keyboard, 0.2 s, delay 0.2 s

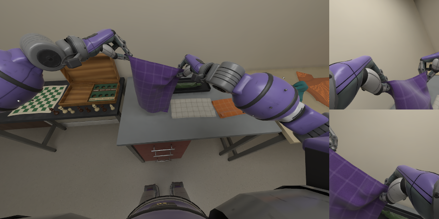R 60 306 413, -48 80 36, -7 -45 89, 0, tips 14 40 125, 25 48 125, 7 49 126, -10 43 56. L -138 219 404, 54 76 37, -37 61 -70, 0, tips 17 -39 125, 22 -49 125, 5 -45 124, -11 -43 56. Base. Head -5 55. Camera 1425, 0 82 58, 100 0 0

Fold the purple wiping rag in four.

R> d3 r17 w1 i2 l5 L> a3 f2 s2 k1 q6
